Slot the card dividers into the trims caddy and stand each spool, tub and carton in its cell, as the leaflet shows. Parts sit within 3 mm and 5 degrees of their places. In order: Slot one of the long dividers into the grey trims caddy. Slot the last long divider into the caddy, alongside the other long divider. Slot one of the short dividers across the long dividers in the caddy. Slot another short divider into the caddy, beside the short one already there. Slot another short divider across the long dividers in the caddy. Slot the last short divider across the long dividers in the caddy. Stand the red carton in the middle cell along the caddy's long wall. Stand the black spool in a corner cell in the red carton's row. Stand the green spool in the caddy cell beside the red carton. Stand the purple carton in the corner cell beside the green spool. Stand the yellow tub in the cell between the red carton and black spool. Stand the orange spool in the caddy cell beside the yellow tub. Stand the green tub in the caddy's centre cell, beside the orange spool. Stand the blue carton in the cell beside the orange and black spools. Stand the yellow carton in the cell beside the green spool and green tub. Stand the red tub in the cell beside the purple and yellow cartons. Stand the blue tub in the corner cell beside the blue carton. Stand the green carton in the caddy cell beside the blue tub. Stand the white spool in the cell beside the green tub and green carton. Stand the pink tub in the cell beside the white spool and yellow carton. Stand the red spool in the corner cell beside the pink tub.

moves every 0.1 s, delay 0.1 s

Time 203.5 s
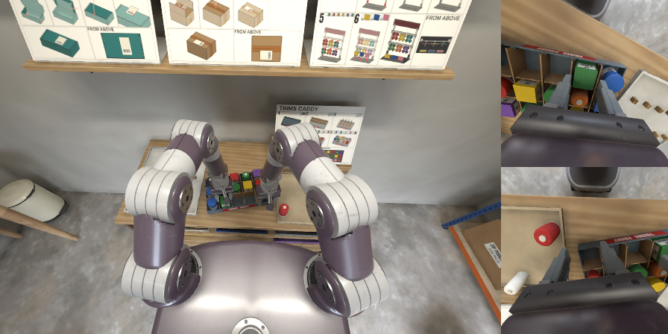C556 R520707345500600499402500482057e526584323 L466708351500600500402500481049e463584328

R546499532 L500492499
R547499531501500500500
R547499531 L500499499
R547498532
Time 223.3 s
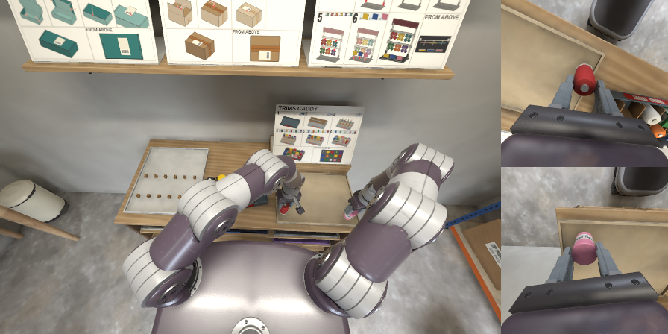C556 R612707332500600500402500482043e590584309 L536706340501600500402501481042e504591311

R493472500 L492472501
R485482502 L485483504
R473492505 L474492509
R462497507 L463497513
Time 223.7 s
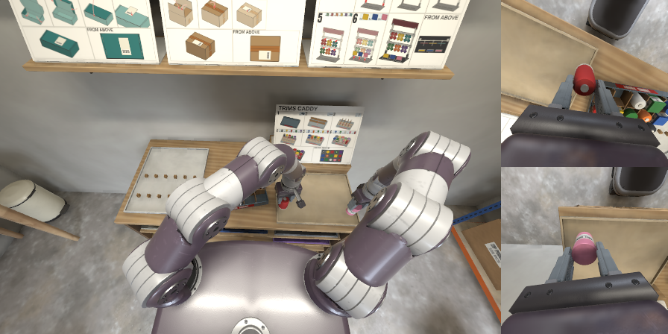C556 R608697333501600500402501482043e585576309 L532696342501600500402500481042e500583312

R451499508 L453499515
R446499509 L448499516
R443499509 L445498517
R443499509 L445499517
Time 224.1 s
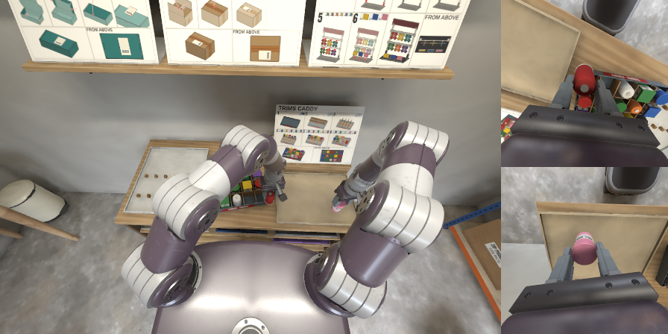C556 R588697337501600500402501482043e573574314 L513696349501600500402501481042e488580318

R443499509 L446499517
R444499510 L447499517
R444499510 L447499518
R443499509 L446500518
